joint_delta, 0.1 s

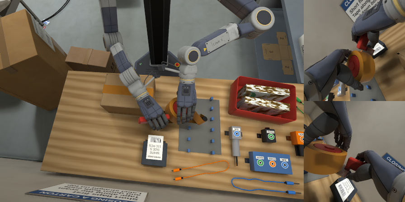R joints -2 38 -25 71 -148 34 159, 672 56 212, 51 30 -81, 61 54 58, 13, tips 27 30 123, 22 59 116, 5 56 111, -12 57 112, -25 60 107. L joints 39 75 -92 96 28 -65 63, 601 141 206, 23 6 -97, -97 6 -23, 96, tips 11 10 123, 23 -114 120, 4 -106 126, -13 -101 123, -27 -98 106. Torso joints 642. Base. Camera 813 63 926, -32 -7 -94, -6 100 -5

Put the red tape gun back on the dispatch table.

R561489484543624552407560t487464499i498531508m500523512r500521510l497532500 L488503504484513489498490t505466504i497521507m500509501r500501500l499497498
